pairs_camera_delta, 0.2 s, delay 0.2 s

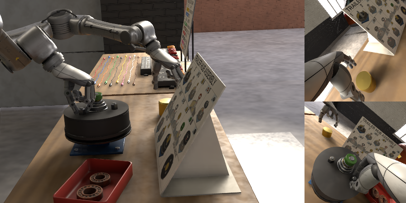R -208 22 1125, 3 95 31, 100 -3 -1, 6, tips 16 34 134, 18 64 134, 7 47 76, -11 44 68. L 56 -51 1429, 4 95 30, -87 -12 48, 88, tips 10 1 134, 26 -103 135, 7 -103 136, -11 -43 71. Base. Camera 487, -4 -95 -30

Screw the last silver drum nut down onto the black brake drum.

R: position x=+0 y=-1 z=+0 rotation rx=+0.3 ry=+23.3 rz=+6.7 grip=-6 thumb thumb_x=+2 thumb_y=+24 thumb_z=-9 index index_x=+3 index_y=-20 index_z=-8 middle middle_x=+0 middle_y=+0 middle_z=-5 ring ring_x=+0 ring_y=+1 ring_z=-5 | L: position x=+0 y=+0 z=+1 rotation rx=-0.1 ry=+0.0 rz=+0.0 grip=+1 thumb thumb_x=+0 thumb_y=+0 thumb_z=+0 index index_x=+0 index_y=+0 index_z=+0 middle middle_x=+0 middle_y=+0 middle_z=+0 ring ring_x=+0 ring_y=+0 ring_z=+0 | base forward=+0 left=+0 turn_left=+0.0
